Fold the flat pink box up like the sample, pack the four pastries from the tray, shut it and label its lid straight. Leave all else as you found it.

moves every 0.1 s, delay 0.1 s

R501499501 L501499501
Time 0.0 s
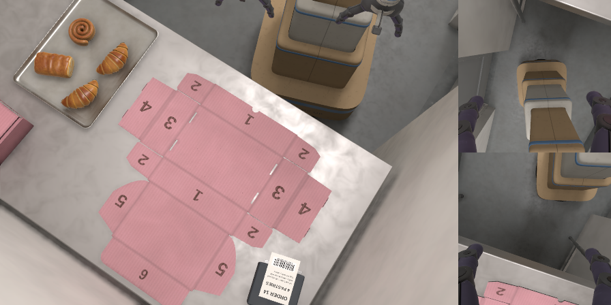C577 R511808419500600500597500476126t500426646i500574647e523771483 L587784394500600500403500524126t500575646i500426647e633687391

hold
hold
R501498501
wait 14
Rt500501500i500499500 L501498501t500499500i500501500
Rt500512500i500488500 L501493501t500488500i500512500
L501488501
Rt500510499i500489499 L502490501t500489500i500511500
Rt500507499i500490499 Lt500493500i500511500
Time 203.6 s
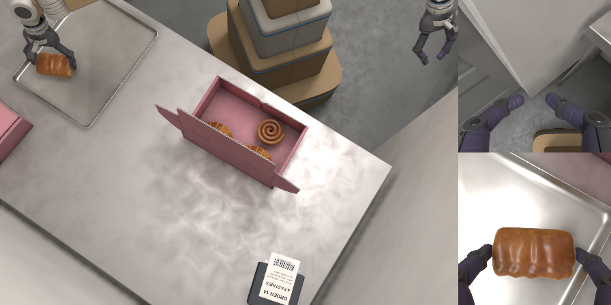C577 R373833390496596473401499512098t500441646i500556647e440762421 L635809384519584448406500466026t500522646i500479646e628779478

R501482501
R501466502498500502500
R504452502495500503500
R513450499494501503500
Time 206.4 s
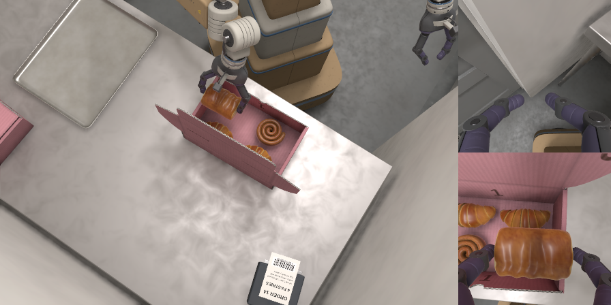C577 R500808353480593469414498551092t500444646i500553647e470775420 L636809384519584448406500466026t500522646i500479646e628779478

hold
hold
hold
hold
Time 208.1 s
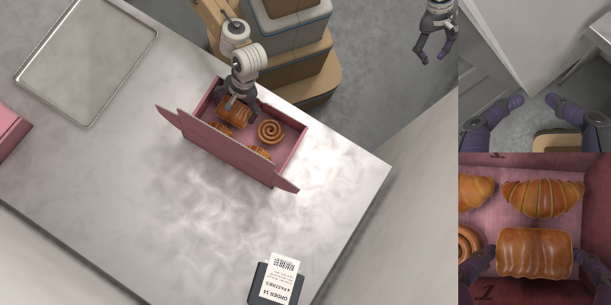C577 R503831353485596477414499551090t500446646i500552647e476778425 L636809384519584448406500466026t500522646i500479646e628779478

R500506501
R500502501
Ri500494500
hold
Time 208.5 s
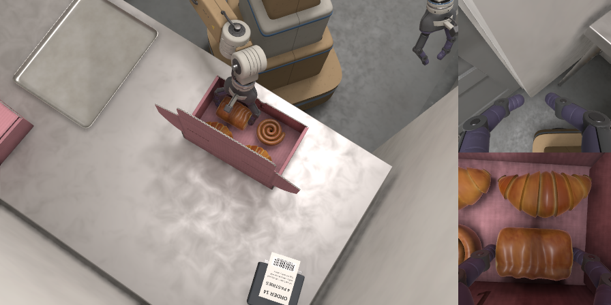C577 R503833353486596477414499551090t500446646i500552647e476778425 L636809384519584448406500466026t500522646i500479646e628779478

hold
hold
Rt500502500i500497500
Rt500499500i500501500
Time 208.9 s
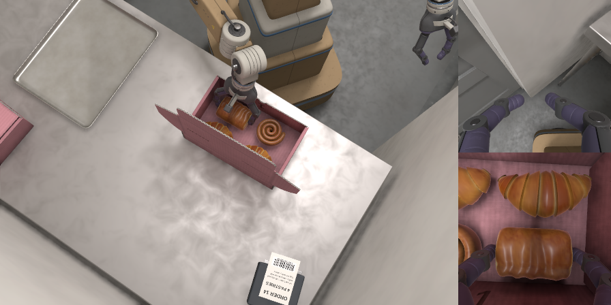C577 R503833353486596477414499551092t500444646i500553646e476778425 L636809384519584448406500466026t500522646i500479646e628779478

Rt500498500i500502500
R500499501t500496500i500504500
Rt500491500i500511500
Rt500493500i500509500
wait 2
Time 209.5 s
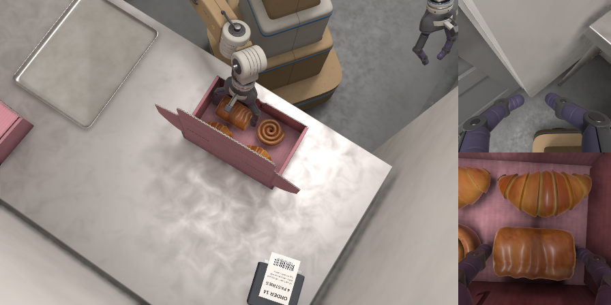C577 R503833353486596477414499551109t500437646i500563647e476778425 L636809384519584448406500466026t500522646i500479646e628779478

hold
hold
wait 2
R500496501
R500490501
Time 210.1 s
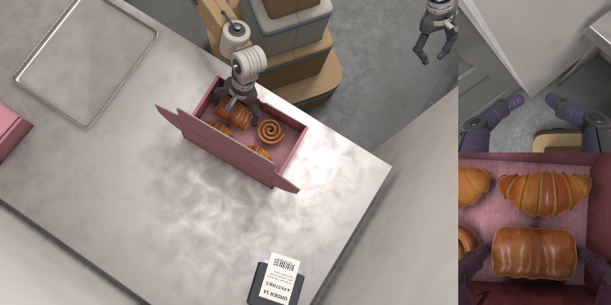C577 R503833353486596477414499551110t500436646i500563647e476778425 L636809384519584448406500466026t500522646i500479646e628779478

R499479500
R498465498
R497455496t500513500i500488500
R497449496e507495486
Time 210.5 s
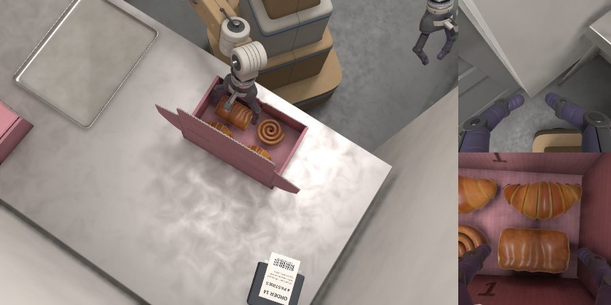C577 R503822353486596477414500551109t500437646i500562647e476777422 L636809384519584448406500466026t500522646i500479646e628779478

R498459498t500511500i500488500
R500479500t500505500i500488500
Ri500488500
Rt500504500i500488500
